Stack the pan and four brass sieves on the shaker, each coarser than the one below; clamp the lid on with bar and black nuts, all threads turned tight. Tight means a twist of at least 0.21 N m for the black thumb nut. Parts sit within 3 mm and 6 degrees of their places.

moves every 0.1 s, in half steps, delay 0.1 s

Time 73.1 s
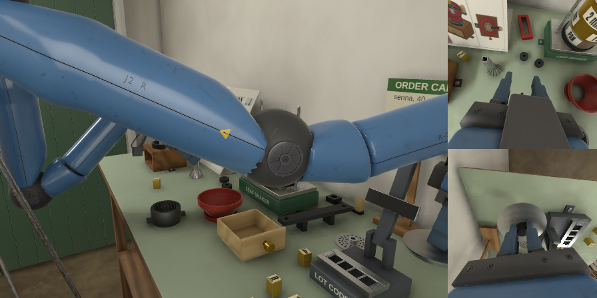C516 R590569365492598519425506434020e517526345 L478570471562573527539501408044e383575431

R532402485518516474500
R522404485518518474500
R514402488521518473500
R506402492521518473500
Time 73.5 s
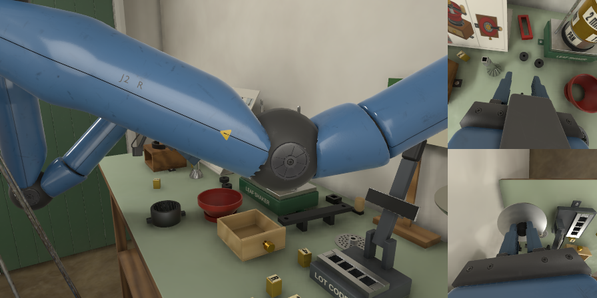C516 R596548362514594532421530446020e516528339 L478570470562574527539501408044e383575431

R500402497520516475500
R492400504518516474500
R483398512518518474500
R469406529520520475500
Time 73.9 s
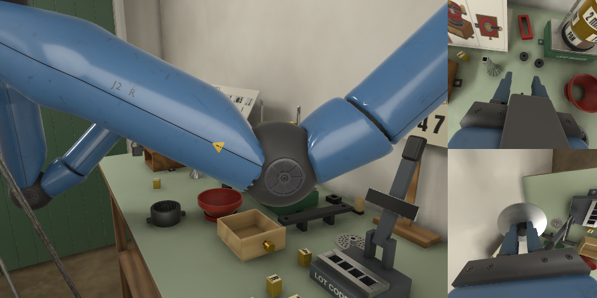C516 R596529361534585541423550460020e515530337 L478570470562574527539501408044e383575431

R457420548519518479500
R451446568515516484500
R450470583510516490500
R451500588505516497500
